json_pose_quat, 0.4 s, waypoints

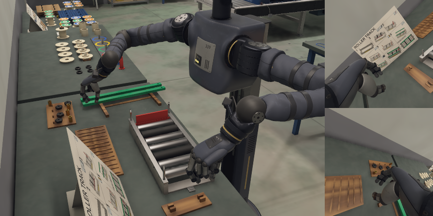R 516 -280 150, -1 0 -100, 70 -72 -1, 27, tips 15 26 125, 24 68 125, 6 68 126, -10 40 66, -21 39 60. L 421 461 234, 0 0 -100, -97 26 0, 27, tips 15 -26 125, 24 -68 126, 6 -68 125, -10 -40 66, -21 -39 59. Base. Camera 837 1027 830, -40 -78 -49, -88 47 -2
{"right": {"position": [0.516, -0.280, 0.150], "rotation": [0.003, -0.927, -0.375, 0.002], "gripper": 0.027, "thumb": [0.015, 0.026, 0.125], "index": [0.024, 0.068, 0.125], "middle": [0.006, 0.068, 0.126], "ring": [-0.010, 0.040, 0.066], "little": [-0.021, 0.039, 0.060]}, "left": {"position": [0.421, 0.461, 0.234], "rotation": [0.001, -0.610, 0.793, 0.000], "gripper": 0.027, "thumb": [0.015, -0.026, 0.125], "index": [0.024, -0.068, 0.126], "middle": [0.006, -0.068, 0.125], "ring": [-0.010, -0.040, 0.066], "little": [-0.021, -0.039, 0.059]}, "base": [0.000, 0.000, 0.000]}

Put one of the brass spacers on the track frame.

{"right": {"position": [0.582, -0.414, 0.139], "rotation": [-0.001, -0.991, -0.137, 0.000]}, "left": {"thumb": [0.015, -0.025, 0.125], "little": [-0.021, -0.039, 0.060]}}
